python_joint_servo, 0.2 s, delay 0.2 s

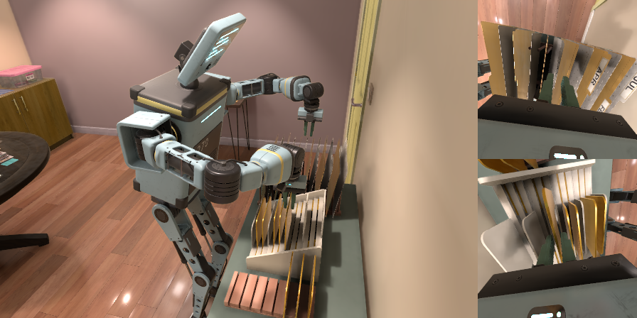R joints 102 27 -99 98 -92 81 -24, 457 -98 971, 0 0 -100, -99 -10 0, 15. L joints 94 65 -76 105 89 -98 -46, 437 373 1045, -4 0 -100, 100 9 -4, 17. Torso joints 495. Base. Camera 647 -995 1686, -34 80 -49, 93 36 -5
right.servo_j([1.785, 0.471, -1.727, 1.719, -1.607, 1.412, -0.424])
right.gripper.move(0.015)
left.servo_j([1.643, 1.139, -1.328, 1.828, 1.561, -1.714, -0.802])
left.gripper.move(0.017)
torso.move(0.495)
base.move(0.000, 0.000, 0.000)

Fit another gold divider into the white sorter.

right.gripper.move(0.003)
